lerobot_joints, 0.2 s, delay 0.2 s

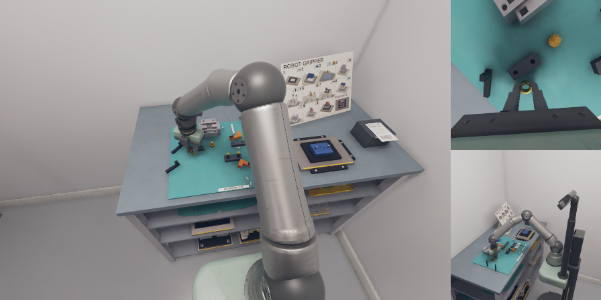R joints -3 41 25 93 -21 50 64, 565 198 41, 0 0 -100, -47 -88 0, 23. Torso joints 532. Base. Head -9 49. Camera 10 138 661, 65 -10 -75, -15 -99 0
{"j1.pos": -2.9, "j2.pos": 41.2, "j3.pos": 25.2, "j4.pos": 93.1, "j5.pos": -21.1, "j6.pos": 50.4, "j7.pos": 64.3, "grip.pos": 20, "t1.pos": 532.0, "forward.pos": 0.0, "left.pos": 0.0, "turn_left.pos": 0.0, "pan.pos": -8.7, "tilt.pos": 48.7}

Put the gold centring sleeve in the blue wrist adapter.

{"j1.pos": -2.7, "j2.pos": 40.3, "j3.pos": 25.5, "j4.pos": 92.8, "j5.pos": -20.6, "j6.pos": 51.5, "j7.pos": 64.0, "grip.pos": 0, "t1.pos": 532.0, "forward.pos": 0.0, "left.pos": 0.1, "turn_left.pos": 0.0, "pan.pos": -8.8, "tilt.pos": 48.7}
